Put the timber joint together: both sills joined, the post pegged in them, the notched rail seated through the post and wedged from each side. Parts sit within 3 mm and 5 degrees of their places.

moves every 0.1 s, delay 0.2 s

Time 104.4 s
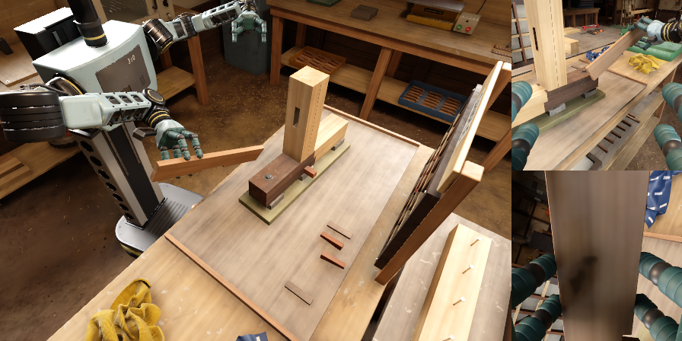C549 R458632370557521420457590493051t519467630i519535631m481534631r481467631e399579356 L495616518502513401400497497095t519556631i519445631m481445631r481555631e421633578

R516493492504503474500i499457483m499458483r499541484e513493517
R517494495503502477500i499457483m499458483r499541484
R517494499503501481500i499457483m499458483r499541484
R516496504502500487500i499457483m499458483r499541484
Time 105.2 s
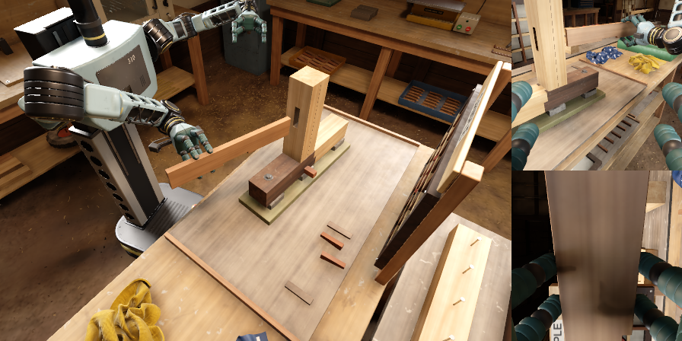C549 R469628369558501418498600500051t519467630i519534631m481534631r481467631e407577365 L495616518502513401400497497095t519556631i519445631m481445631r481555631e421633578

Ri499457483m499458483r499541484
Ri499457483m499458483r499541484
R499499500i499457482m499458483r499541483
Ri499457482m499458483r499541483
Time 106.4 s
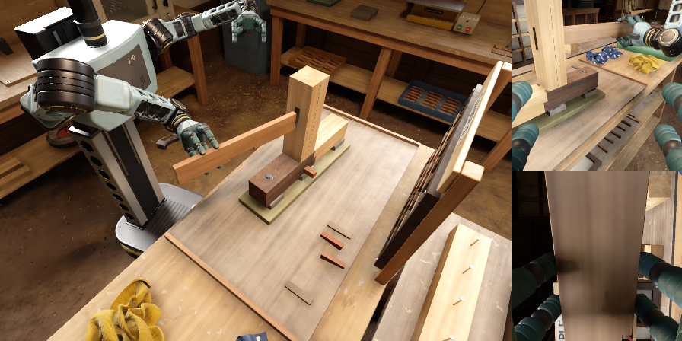C549 R472628372557500418500600500051t519467630i519534631m481534631r481467631e410577369 L495616518502513401400497497095t519556631i519445631m481445631r481555631e421633578

R502499505i499457482m499458483r499541483
R500499504i499457482m499458483r499541483
R499499503i499457482m499458483r499541483
Ri499457482m499458483r499541483
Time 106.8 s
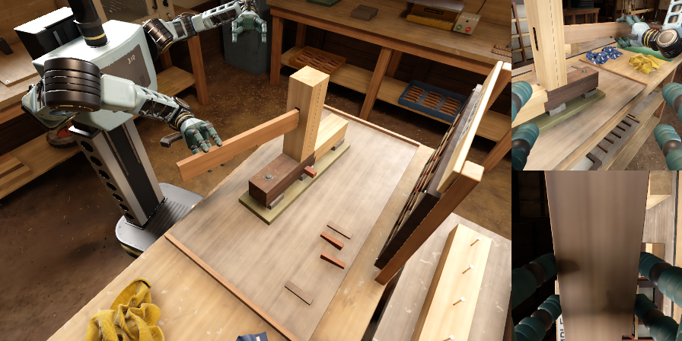C549 R474628374557499418500600500051t519467630i519534631m481534631r481467631e411577370 L495616518502513401400497497095t519556631i519445631m481445631r481555631e421633578

R500499499500498499500i499457482m499458483r499541483
R502499497500497500500i499457482m499458483r499541483
R504499494500496500500i499457482m499458483r499541483
R506500492500495500500i499457482m499458483r499541483
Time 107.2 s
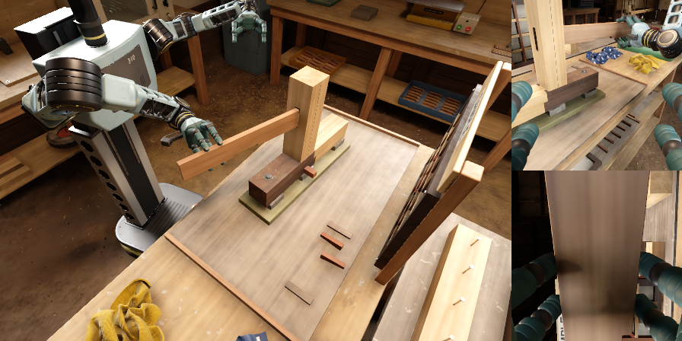C549 R474628374558499419501600499051t519467630i519534631m481534631r481467631e411577370 L495616518502513401400497497095t519556631i519445631m481445631r481555631e421633578

R508500490501494499500i499457482m499458483r499541483
R510499489500493499500i499457482m499458483r499541483
R511499488500492500500i499457482m499458483r499541483
R511499487500492500500i499457482m499458483r498541483
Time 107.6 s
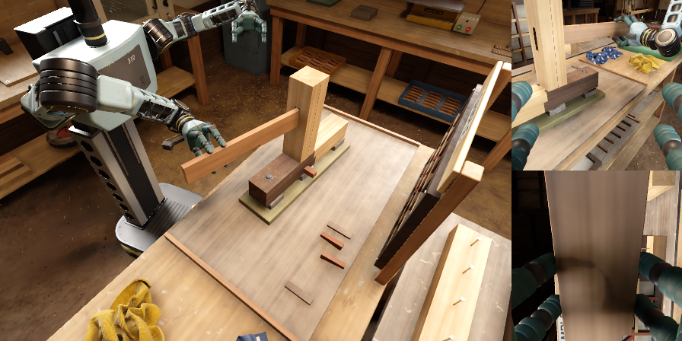C549 R477628371562499422501600500051t519467630i519534631m481534631r481467631e409577368 L495616518502513401400497497095t519556631i519445631m481445631r481555631e421633578

R511499486500492500500i499457482m498458483r498541483
R511499487501492499500i498457482m498458483r498541483
R511500489500493499500i498457482m498458483r498541483
R510499492500494499500i498457482m498458483r498541483
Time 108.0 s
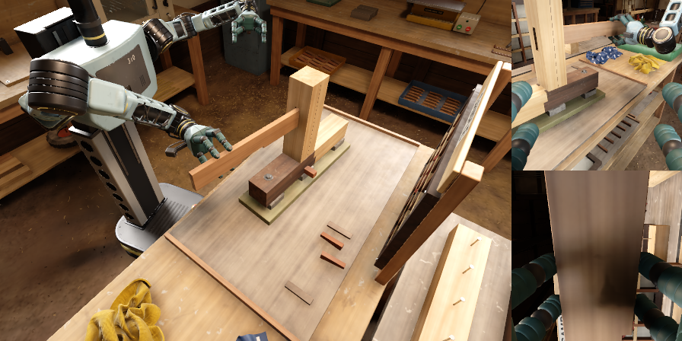C549 R481628367569499427500600499051t518467630i519534631m481534631r481467631e406576365 L495616518502513401400497497095t519556631i519445631m481445631r481555631e421633578

R508499496i498457482m498458483r498541483
R506499499i498457483m498458483r498541484
R503499501501499500500i498457483m498458483r498541484
Ri498457482m498458483r498541483e501498503
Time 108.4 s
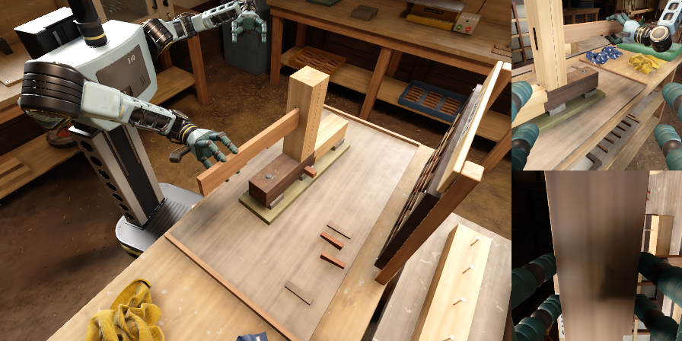C549 R484628366572499431501600499051t518467630i519534631m481534631r481467631e405576364 L495616518502513401400497497095t519556631i519445631m481445631r481555631e421633578

Ri498457482m498458483r498541483
Ri498457482m498458483r498541483
Ri498457483m498458483r498541484
Ri498457483m498458483r498541484
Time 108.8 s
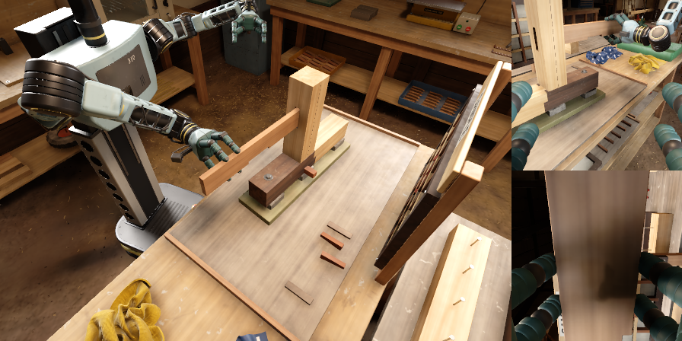C549 R485628366573500431500600500051t518467630i519534631m481534631r481467631e405575365 L495616518502513401400497497095t519556631i519445631m481445631r481555631e421633578

Ri498457482m498458483r498541483
R501499501i498457482m498458483r498541483
R504499505i498457482m498458483r498541483
R509500510i498457483m498458483r498541484
R513500515i498457483m498458483r498541484
R517500519i498457482m498458483r498541483
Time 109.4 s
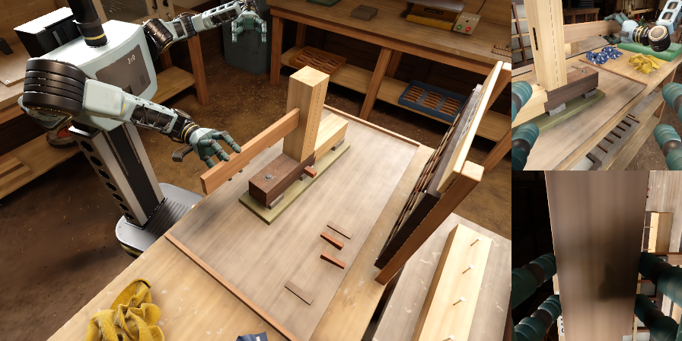C549 R486628367573500431500600500051t518467630i519534631m481534631r481467631e406576366 L495616518502513401400497497095t519556631i519445631m481445631r481555631e421633578

R518499521i498457482m498458482r498541483
R519499521i498457482m498458482r498541483
R519499521i498457483m498457483r498541484
R520499522i498457482m498458483r498541483e517507520
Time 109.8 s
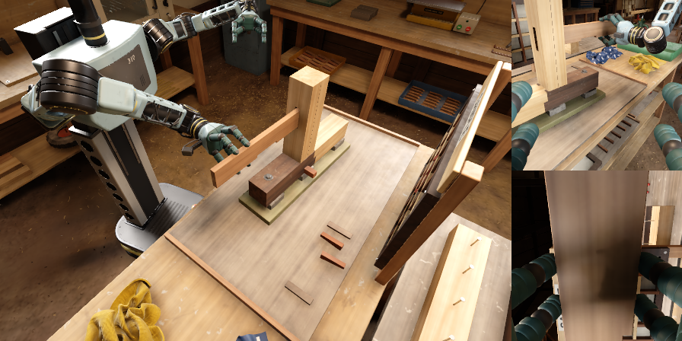C549 R492628373572500431500600500051t518467630i519534631m481534631r481467631e411578370 L495616518502513401400497497095t519556631i519445631m481445631r481555631e421633578

R522499525i498457482m498458482r498541483
R526499529i498457482m498458482r498541483
R529499532i498457483m498458483r498541484
R531499535i498457483m498458483r498541484
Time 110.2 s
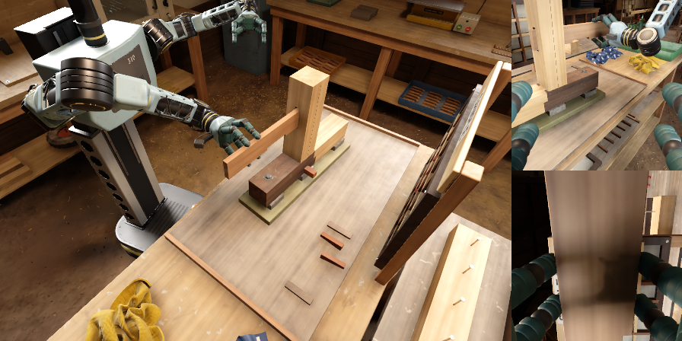C549 R499628381572500431500600500051t518467630i519534631m481534631r481467631e417580376 L495616518503513401400497497095t519556631i519445631m481445631r481555631e421633578

R532498535i498457482m498458483r498541483
R532498535i498457482m498458483r498541483
R531498534i498457482m498457482r498541483
R528499532i498457482m498458483r498540483
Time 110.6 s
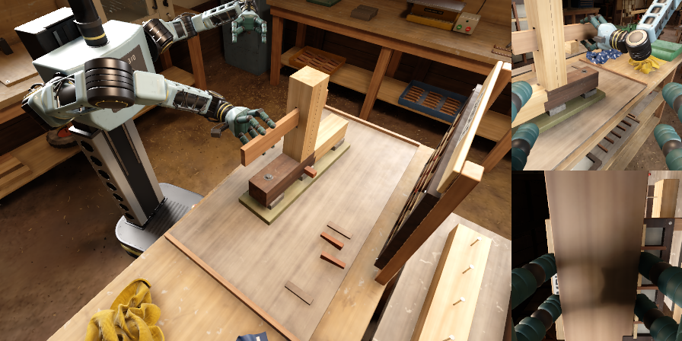C549 R510627392572500431500600500051t518467630i519534631m481535631r481467631e423585385 L495616518502513401400497497095t519556631i519445631m481445631r481555631e421633578

R523499527i498457482m498458483r498540483
R517498520i498457482m498458483r498540483
R510498513i498457482m498458483r498540483
R505498506i498457482m498458483r498540483
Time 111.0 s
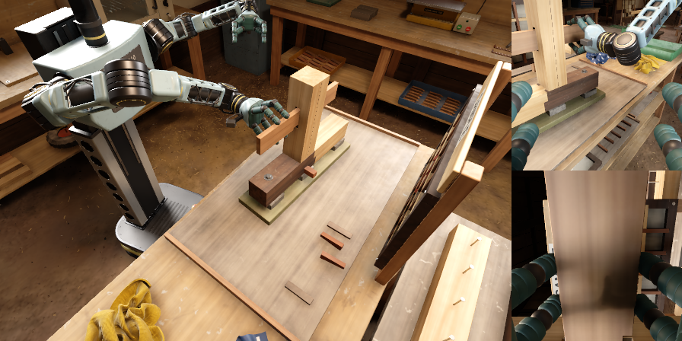C549 R518628401572500431500600500051t518467630i519534631m481535631r481467631e428591394 L495616518502513401400497497095t519556631i519445631m481445631r481555631e421633578

Ri498457482m498458483r498540483
Ri498457482m498458483r498540483
Ri498457482m498458483r498540483
Ri498457482m498458483r498540483
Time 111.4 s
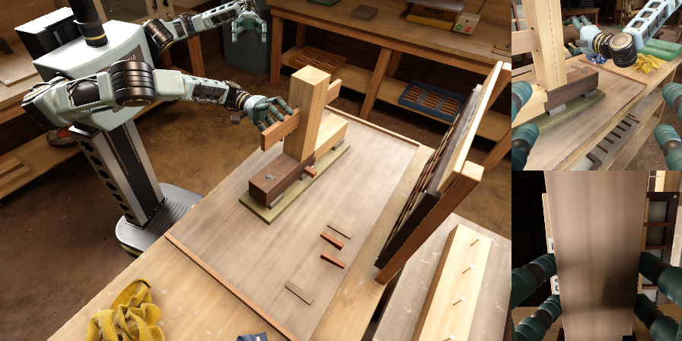C549 R520627402572500431500600500051t518467630i519534631m481535631r481467631e428592396 L495616518502513401400497497095t519556631i519445631m481445631r481555631e421633578

Ri498457482m498458483r498540483
Ri498457482m498458483r498540483
Ri498457482m498458483r498540483
Ri498457482m498458483r498540483
R498498499i498457482m498458483r498540483
Ri498457482m498458483r498540483
Ri498457482m498458483r498540483
Ri498457482m498458483r498540483
R498498499501500498500i498457482m498458483r498540483
Rt501526494i498457483m498458483r498540484
Ri498457483m498458483r498540484
R499498500i498457482m498458483r498540483
R499499500i498457482m498458483r498540483
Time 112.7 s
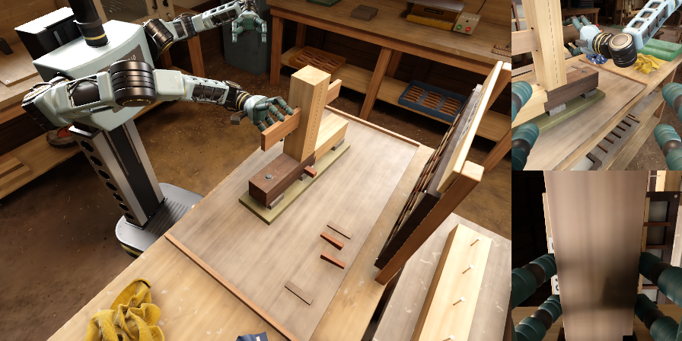C549 R520627402573499431500600500051t519467631i519534631m481535631r481467631e428592395 L495616518502513401400497497095t519556631i519445631m481445631r481555631e421633578

R499500501501500499500t500526493i498457482m498458483r498540484
R500502501i498457482m498458483r498540484
R500504501i498457482m498457482r498540483e502503507
R500506500i498457482m498457482r498540483
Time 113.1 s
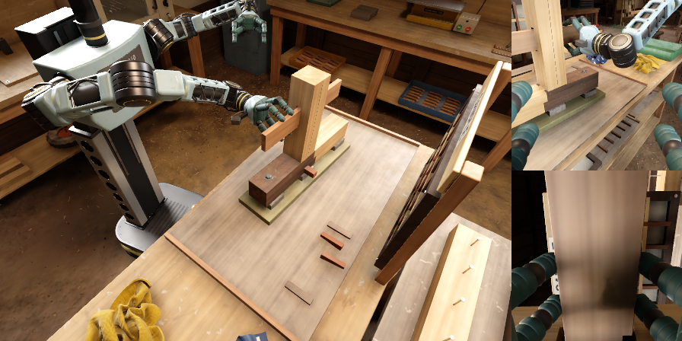C549 R520628402573499431500600500051t519467631i519534631m481535631r481467631e428592396 L495616518502513401400497497095t519556631i519445631m481445631r481555631e421633578

R499506500i498457482m498457482r498540483
R499506500i498457482m498458482r498540483
Ri498457482m498458483r498541483
Ri498458482m498458483r498541483
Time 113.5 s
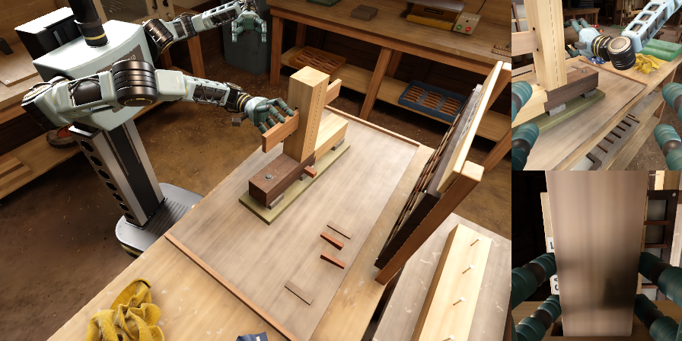C549 R520629403572499431501600500051t519467631i519534631m481534630r481467630e429593397 L495616518502513401400497497095t519556631i519445631m481445631r481555631e421633578

Ri498458482m498459483r498542483
Ri498458483m498459484r498542483
Ri498458483m498459484r498542483
Ri498458483m498459484r498542483
Ri498458483m498459484r498542483
R499502500i498458483m498459484r498542483
R499501499i498458483m498459484r498542483
R499499499500500500500i498458483m498459484r498542483
R499497499i498458483m498459484r498542483
R498496499i498458483m498459484r498542483
R497496498499500502500i498458483m498459484r498542483
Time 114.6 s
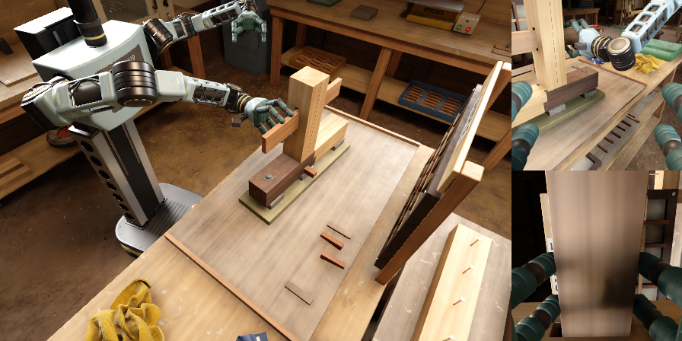C549 R520629403572499431502600501051t519467631i519534630m481533630r481466631e429593397 L495616518502513401400497497095t519556631i519445631m481445631r481555631e421633578

R497498498498500502500i498458483m498459483r498541483
R497502498i498458483m498459483r498541483
R498505499i498458483m498459483r498542483
R498506499i498458483m498459483r498542483
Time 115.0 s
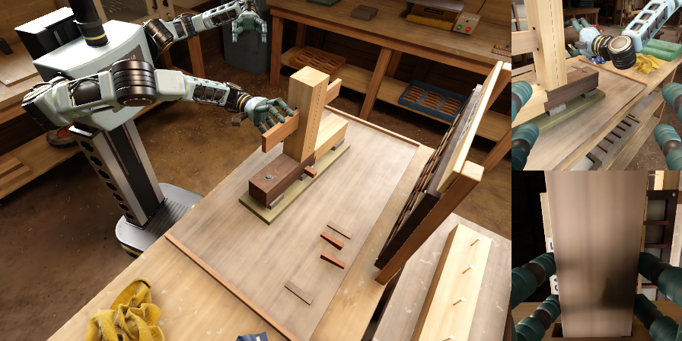C549 R520629402573500431500600500051t519467631i519534630m481534630r481466631e429592397 L495616518502513401400497497095t519556631i519445631m481445631r481555631e421633578

Ri498458483m498459483r498542483
R498502499i498458483m498459483r498541483
Ri498458483m498459484r498541483
Ri498458483m498459484r498542483
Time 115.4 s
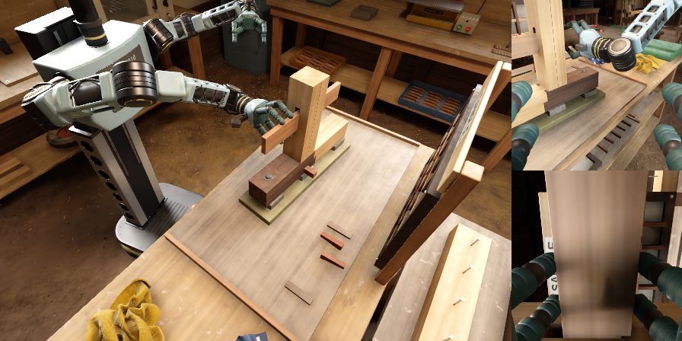C549 R520631402573499431500600499051t519467631i519534630m481534630r481466631e429593397 L495616518502513401400497497095t519556631i519445631m481445631r481555631e421633578

Ri498458483m498459483r498542483
Ri498458483m498459483r498542483
R499499499500500500500i498458483m498459484r498542483
Ri498458483m498459484r498542483
Ri498458483m498459484r498542483
Rt500514498i499477495m499478495r499523495
Rt500499500i500499500m500500499r500501500
Rt500498500i500502500m500502500r500498500
Rt500496500i500504500m500504500r500496500
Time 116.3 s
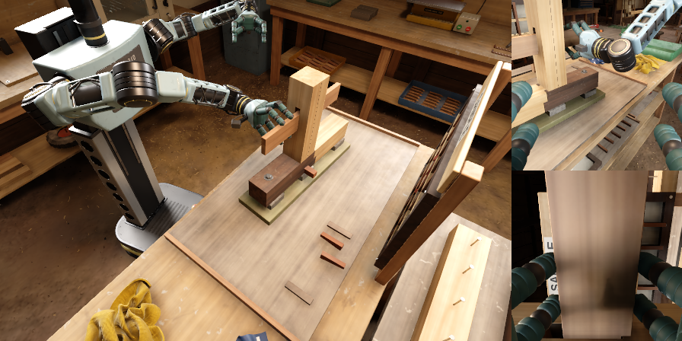C549 R520631402573499431500600499052t519466631i519534631m481534631r481466631e429593397 L495616518502513401400497497095t519556631i519445631m481445631r481555631e421633578

Rt500492500i500508500m500508500r500492500
Rt500491500i500508500m500508500r500491500
R498500500t500494500i500505500m500505500r500494500
Rt500498500r500498500
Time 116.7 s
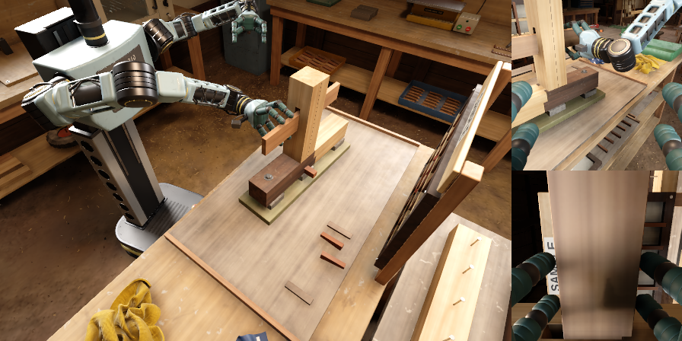C549 R520631402573499431500600499067t519459631i519542631m481541630r481459631e429593397 L495616518502513401400497497095t519556631i519445631m481445631r481555631e421633578

hold
hold
R496499501t500498500i500503500m500503500r500497500
R493499504
R487498510
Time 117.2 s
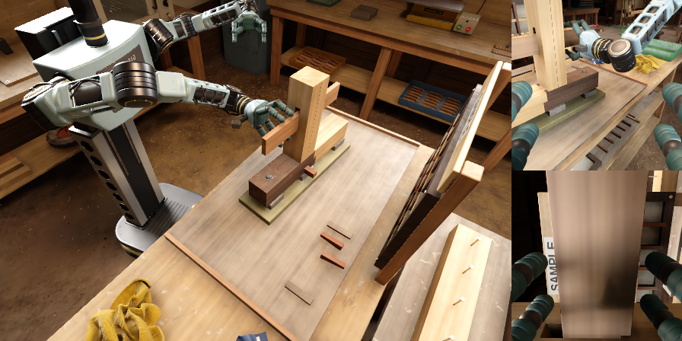C549 R520631402573499431500600499072t519456631i519544631m481543630r481457631e429593397 L495616518502513401400497497095t519556631i519445631m481445631r481555631e421633578

R481496515
R476489520
R474479522
R473465521
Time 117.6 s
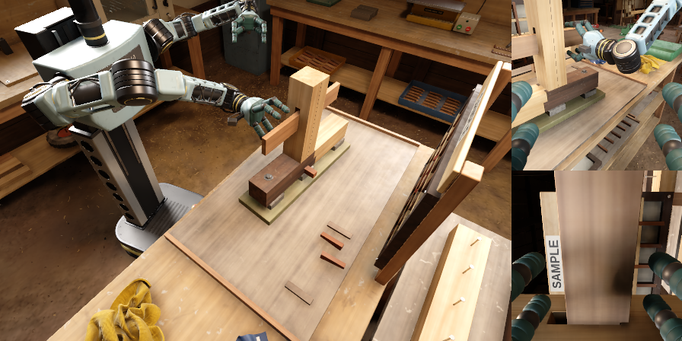C549 R516630406573499431500600499075t519455631i519546631m481546630r481454631e428591397 L495616518502513401400497497095t519556631i519445631m481445631r481555631e421633578

R473453520
R474444519
R474438518
R474436518
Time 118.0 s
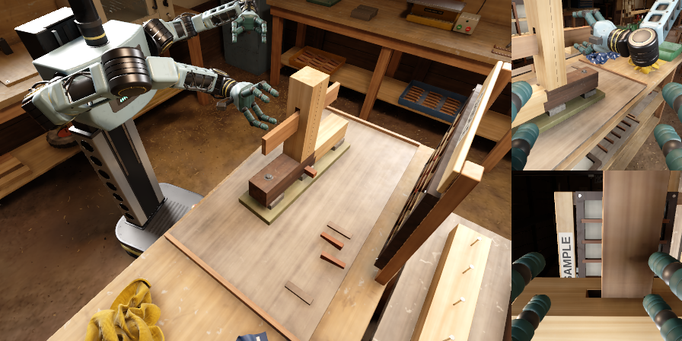C549 R508618413573500431500600499075t519455631i519546631m481546630r481454631e425583397 L495616518502513401400497497095t519556631i519445631m481445631r481555631e421633578

R474435517
R474435517e478469505
R475435517
R475435518
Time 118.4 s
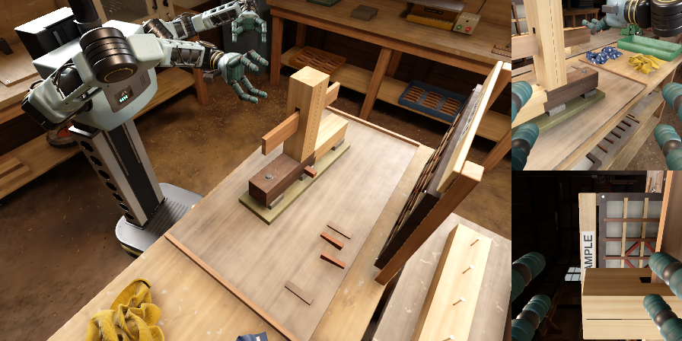C549 R500598419573500431499600499075t519455631i519546631m481546630r481454631e418573397 L495616518502513401400497497095t519556631i519445631m481445631r481555631e421633578

R475435518
R476439516
R478444515
R482455511
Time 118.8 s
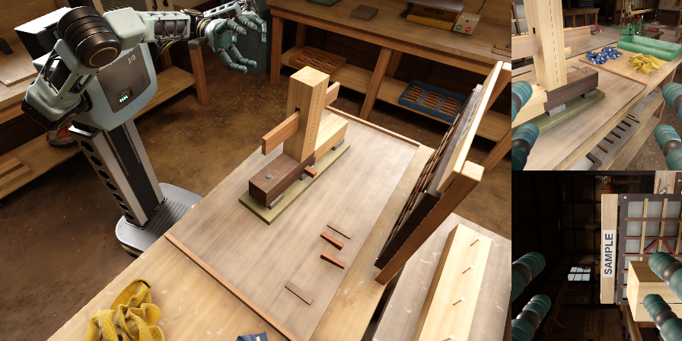C549 R493579424573500431499600499076t519455631i519546631m481546630r481454631e412565399 L495616518502513401400497497095t519556631i519445631m481445631r481555631e421633578

R486467508
R491480505
hold
hold
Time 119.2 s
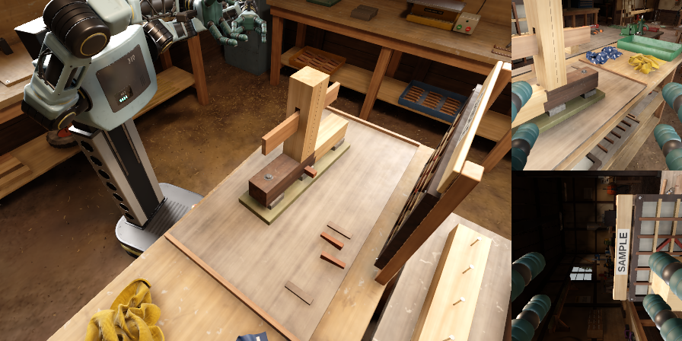C549 R489567428573500431499600499076t519455631i519546631m481546630r481454631e408561401 L495616518502513401400497497095t519556631i519445631m481445631r481555631e421633578

hold
hold
B501499500
B508495500
R498500498 B519488500
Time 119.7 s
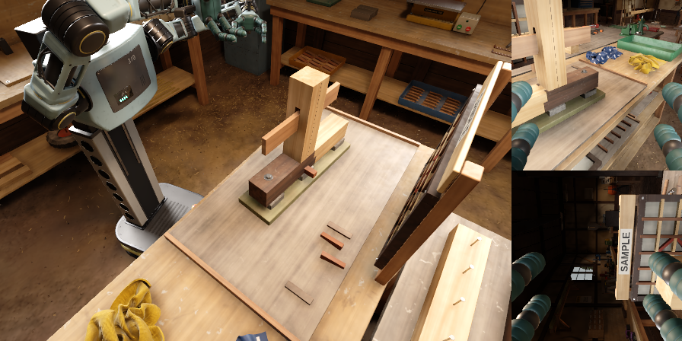C549 R489566428573499431500600499076t519455631i519546631m481546630r481454631e408561401 L495616518502513401400497497095t519556631i519445631m481445631r481555631e421633578

B532480500
B543473499
B548470499
B548470499
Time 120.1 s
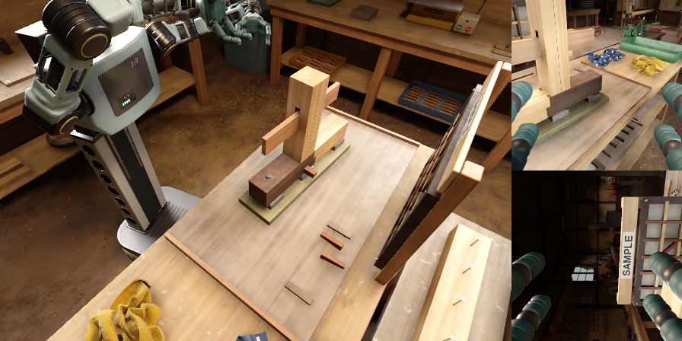C549 R496566417573499431500600499076t519455631i519546631m481546630r481454631e415561389 L502615507503513401400498497095t519556631i519445631m481445631r481555631e429633566

B542473499
B532479499
B519487500
hold
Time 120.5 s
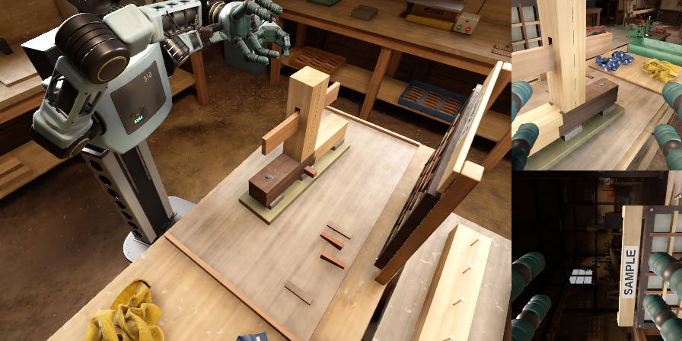C549 R510567397572500431499600499076t519455631i519546631m481546630r481454631e428561372 L516616487502514401400497497095t519556631i519445631m481445631r481555631e442633549

hold
hold
hold
hold
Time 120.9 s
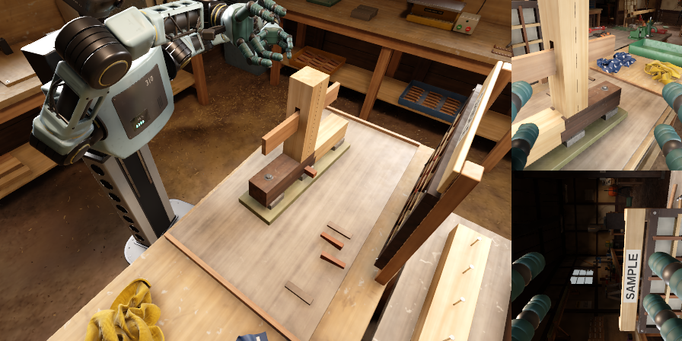C549 R509566398572499431500600498076t519455631i519546631m481546630r481454631e429561370 L515616488502513401400498497095t519556631i519445631m481445631r481555631e442633547

hold
hold
hold
hold
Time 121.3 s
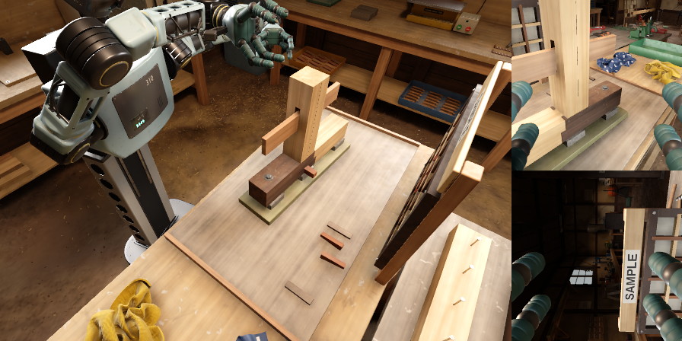C549 R510566396572500431500600499076t519455631i519546631m481546630r481454631e429561370 L517616486502513401400497497095t519556631i519445631m481445631r481555631e443633547

hold
hold
hold
hold
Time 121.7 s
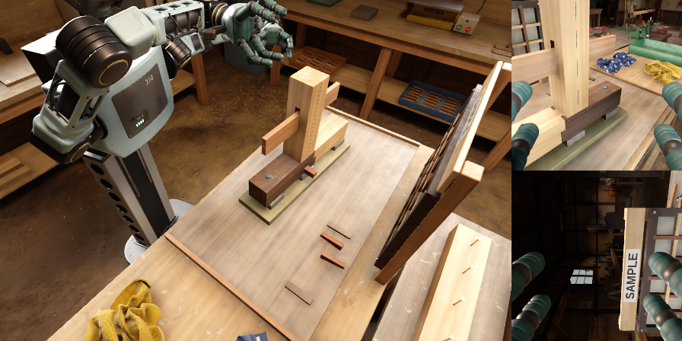C549 R510566397572499431500600499076t519455631i519546631m481546630r481454631e429561370 L516616487502513401400497497095t519556631i519445631m481445631r481555631e443633547

hold
R499494498t500510500i500490500m500489500r500510500
R500489496500499501500t500512500i500487500m500486500r500513500
R503482491499498504500t500512500i500487500r500513500
R505478487497496507500t500512500i500488500m500488500r500512500
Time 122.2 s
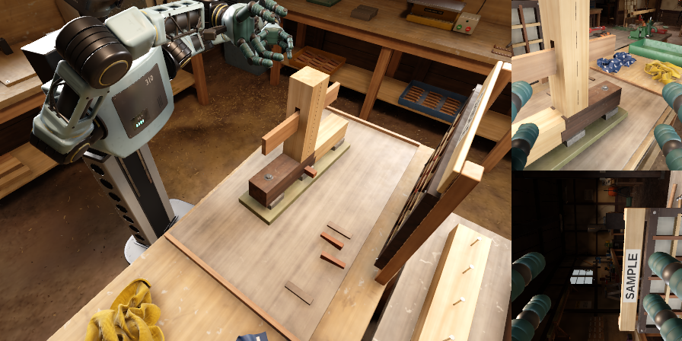C549 R510565397572499431500600499068t519459631i519543631m481542631r481458631e428561370 L516616487502513401400497497095t519556631i519445631m481445631r481555631e443633547

R508478483495494512500t500512500i500488500m500488500r500512500
R509482479494492516500t500503500i500495500m500495500r500505500
R511490477493490519500t500512497i500481496m500481496r500519496
R513497475492489521500t500502500i500497500m500498500r500503500
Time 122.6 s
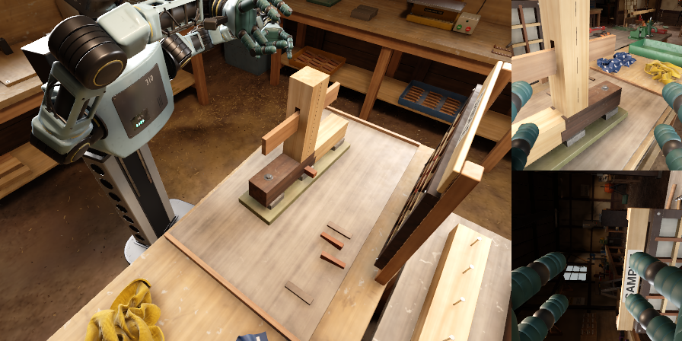C549 R512560393575504434491599496038t519474631i519528631m481527631r481472631e426560366 L516616487502513401400497497095t519556631i519445631m481445631r481555631e443633547

R514504473490488521500t500513497i500483495m500484496r500517495
R515509471489488521500t500498502i500504502m500504502r500496502
R516514469489488521500t500497501
R517519468489488521500
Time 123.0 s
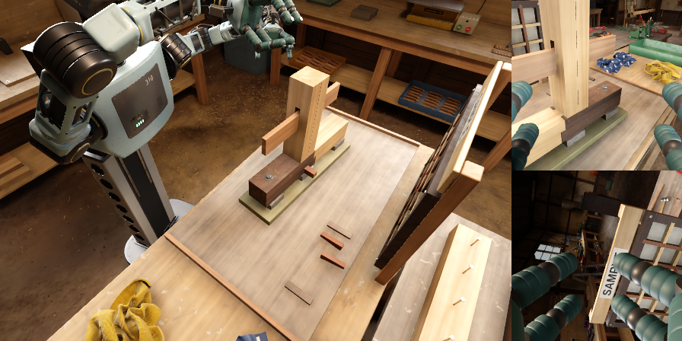C549 R517559386580516442470594485019t519482630i519517629m481517629r481483629e425560357 L516616487502513401400497497095t519556631i519445631m481445631r481555631e443633547

R518525467488488520500i500504501r500496501
R519530466487488520500
R519535466486488520500
R519540465486488519500
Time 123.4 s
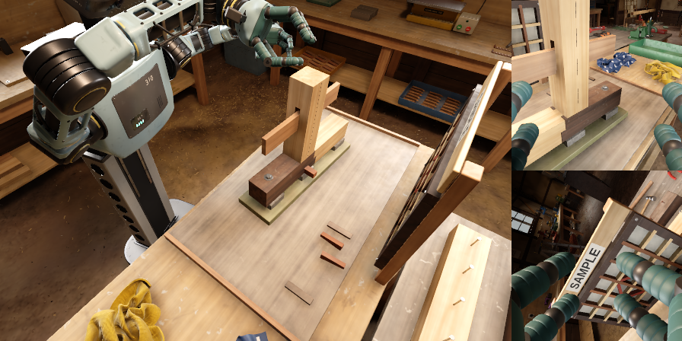C549 R523565376582527450453583469030t519477631i519523631m481522631r481477631e425564349 L516616487502513401400497497095t519556631i519445631m481445631r481555631e443633547

R519545466485488519500
R519550465485488518500
R519555466484488518500
R518559467484488517500e506519484
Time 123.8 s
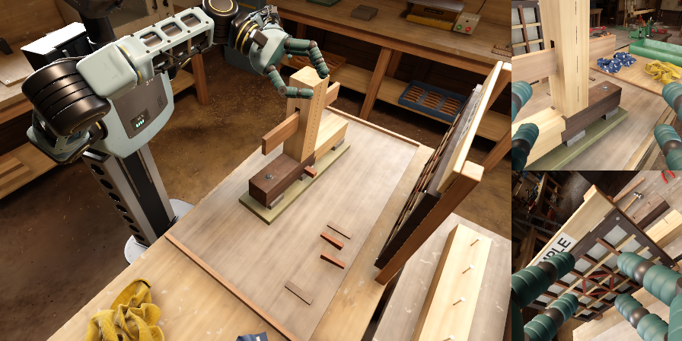C549 R529578366581537455443565450031t519477631i519523631m481523631r481477631e426569341 L516616487502513401400497497095t519556631i519445631m481445631r481555631e443633547

R517563469483488516500e508519487
R516566471483489515500e509520489
R515569473483489515500e511522490
R514571475483490514500e513523493
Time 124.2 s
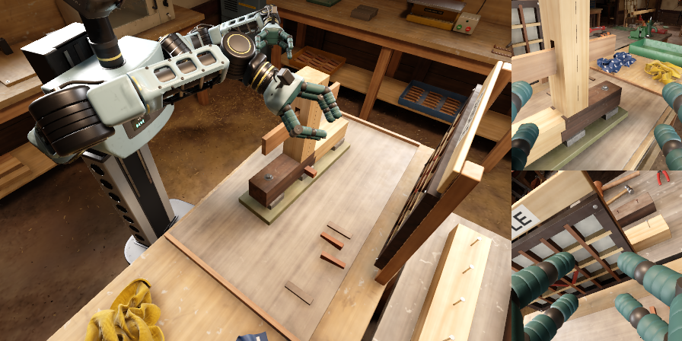C549 R536597356579544458440544433031t519477631i519523631m481523631r481477631e428575337 L516616487502513401400497497095t519556631i519445631m481445631r481555631e443633547

R512573477484490513500e514525494
R511574479484490512500e515525497
R509575482485491510500
R507575484487492509500
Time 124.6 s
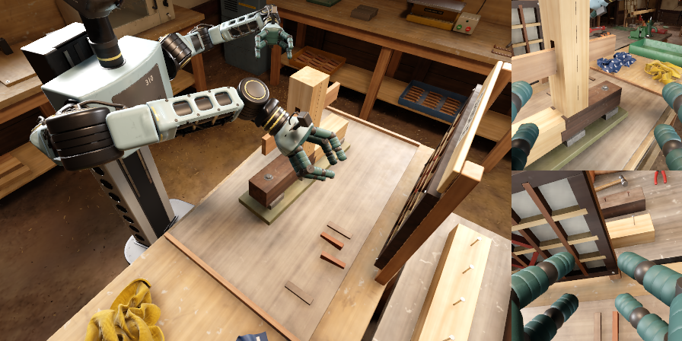C549 R541619348577548458443522421031t519477631i519523631m481523631r481477631e432582334 L516616487502513401400497497095t519556631i519445631m481445631r481555631e443633547

R506576487489493507500
R505576488492495506500
R504577491494496504500
R502576493e517538507
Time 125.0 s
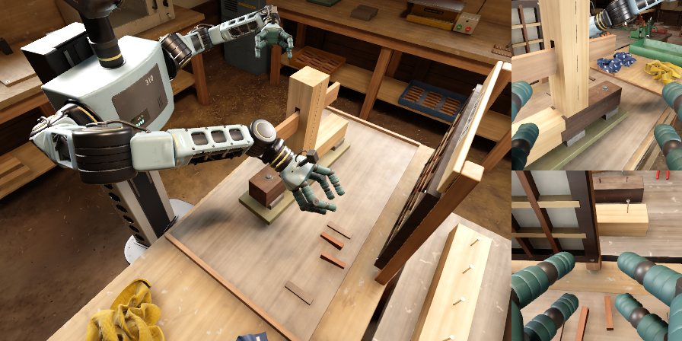C549 R544642343576550458449505414031t519477631i519523631m481523631r481477631e437592334 L516616487502513401400497497095t519556631i519445631m481445631r481555631e443633547

R501572495
R500566496
R499553497
R499538499
